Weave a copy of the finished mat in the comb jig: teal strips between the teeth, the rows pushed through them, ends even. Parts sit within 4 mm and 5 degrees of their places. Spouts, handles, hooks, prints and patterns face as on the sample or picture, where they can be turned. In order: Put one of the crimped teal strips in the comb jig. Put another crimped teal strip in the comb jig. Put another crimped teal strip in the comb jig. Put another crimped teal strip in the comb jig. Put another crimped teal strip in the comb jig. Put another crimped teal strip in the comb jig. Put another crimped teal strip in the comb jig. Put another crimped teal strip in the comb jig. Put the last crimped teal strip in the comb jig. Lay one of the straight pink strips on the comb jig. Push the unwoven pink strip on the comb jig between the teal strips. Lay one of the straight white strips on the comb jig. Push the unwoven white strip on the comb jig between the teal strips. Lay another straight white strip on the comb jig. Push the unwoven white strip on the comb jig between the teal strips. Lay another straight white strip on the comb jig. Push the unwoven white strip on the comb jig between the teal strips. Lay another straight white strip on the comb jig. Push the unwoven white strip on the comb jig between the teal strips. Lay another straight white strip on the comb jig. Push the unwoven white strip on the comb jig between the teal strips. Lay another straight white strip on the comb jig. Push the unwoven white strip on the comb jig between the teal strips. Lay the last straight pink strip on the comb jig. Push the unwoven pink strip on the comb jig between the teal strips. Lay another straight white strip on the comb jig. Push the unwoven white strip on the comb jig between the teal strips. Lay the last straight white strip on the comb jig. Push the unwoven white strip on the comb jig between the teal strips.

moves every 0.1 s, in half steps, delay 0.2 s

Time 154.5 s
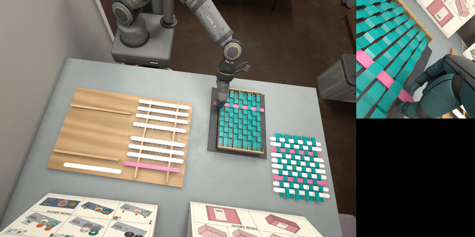C571 R550662326500600500484500401012t512522605i513556605m505537562e495588400

hold
hold
hold
hold
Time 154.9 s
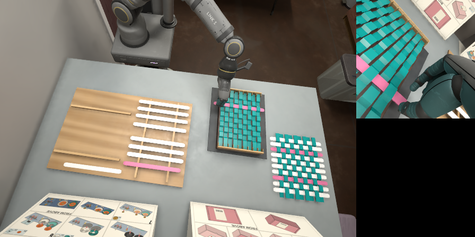C571 R550658326500600500484500401012t512522605i513556605m505537562e494587400

R493498504500498500500t500499500i500501501
R485496509500496500500
R474496520500490500500i500501500
R465496530500488500500
R465498532500486500500
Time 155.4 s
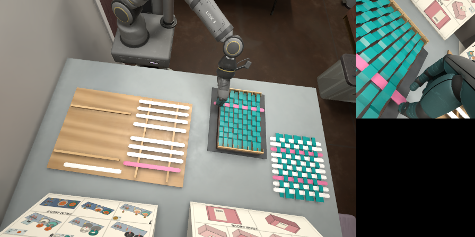C571 R549658327500600500485500401013t512521605i513558606m505537562e493586401

R470498528
R480500515502494500500
hold
R495498503
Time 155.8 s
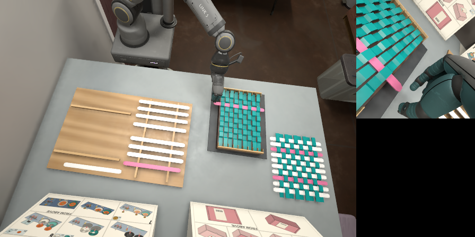C571 R544657331500600499491499400014t512521605i513557605m505537562e488581404

hold
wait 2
R499506498
R499514498
R499526498
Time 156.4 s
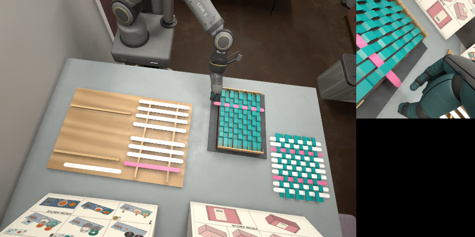C571 R543657332500600500492500400014t512521605i513558605m505537562e487580405

R498534500498498500500
R498534500
R498528500
R502516499
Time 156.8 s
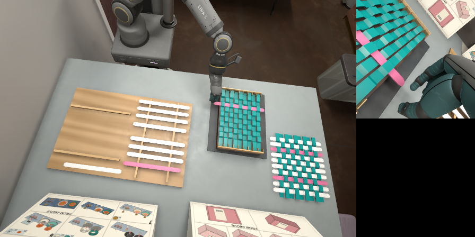C571 R543660332500600500493500400014t512521605i513558605m505537562e488581404

R509508498
R513502497
R516500496
hold
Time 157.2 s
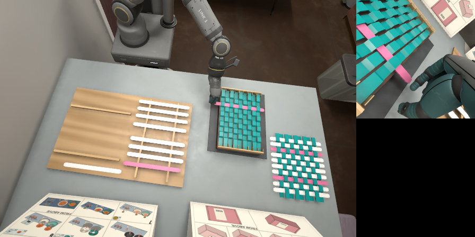C571 R544664332500600499493499400014t512521605i513558605m505537562e489582404

hold
hold
hold
R492492500t500501500
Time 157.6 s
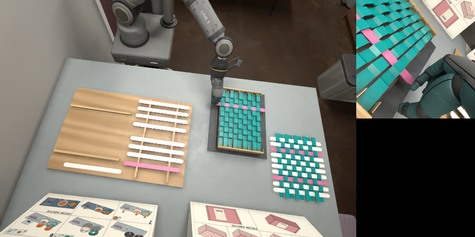C571 R546664331500600499493499400014t512521605i513558605m505537562e491583403

R483482502i500499500
R469466498
R453452490
R426448473502502500500
R398450454502504500500
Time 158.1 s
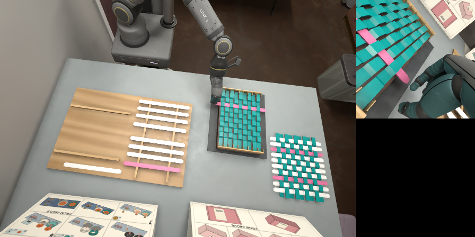C571 R544662331500600499493499400013t512522605i513557605m505537562e489582404

R374460435
R360472424500506500500
R354484416
R353494413500506500500
